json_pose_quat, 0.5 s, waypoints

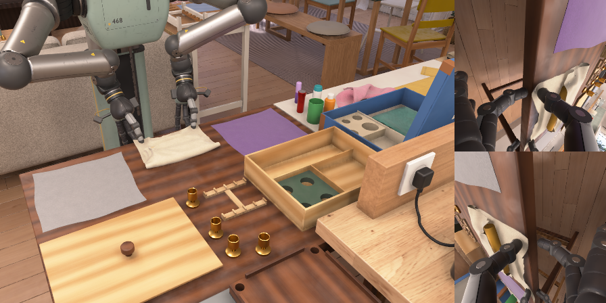R 395 -129 801, 64 16 -75, -76 4 -64, 22, tips 0 -21 145, 23 99 132, 0 18 146, -23 103 129. L 408 61 801, 63 -21 -75, 76 -4 65, 13, tips 0 20 144, 23 -93 137, 0 -11 144, -23 -92 138. Base. Camera 1503 -515 1505, -70 46 -55, 55 83 0
{"right": {"position": [0.395, -0.129, 0.801], "rotation": [0.300, -0.666, 0.657, -0.185], "gripper": 0.022, "thumb": [0.000, -0.021, 0.145], "index": [0.023, 0.099, 0.132], "middle": [0.000, 0.018, 0.146], "ring": [-0.023, 0.103, 0.129]}, "left": {"position": [0.408, 0.061, 0.801], "rotation": [0.306, 0.698, 0.623, 0.175], "gripper": 0.013, "thumb": [0.000, 0.020, 0.144], "index": [0.023, -0.093, 0.137], "middle": [0.000, -0.011, 0.144], "ring": [-0.023, -0.092, 0.138]}, "base": [0.000, 0.000, 0.000]}

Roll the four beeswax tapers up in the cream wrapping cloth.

{"right": {"position": [0.389, -0.130, 0.801], "rotation": [0.300, -0.665, 0.659, -0.183], "gripper": 0.018, "thumb": [0.000, -0.017, 0.144], "index": [0.023, 0.103, 0.129], "ring": [-0.023, 0.102, 0.129]}, "left": {"position": [0.401, 0.061, 0.800], "rotation": [0.304, 0.699, 0.624, 0.173], "gripper": 0.020, "thumb": [0.000, 0.020, 0.145], "index": [0.023, -0.102, 0.129], "middle": [0.000, -0.018, 0.147], "ring": [-0.023, -0.103, 0.130]}}
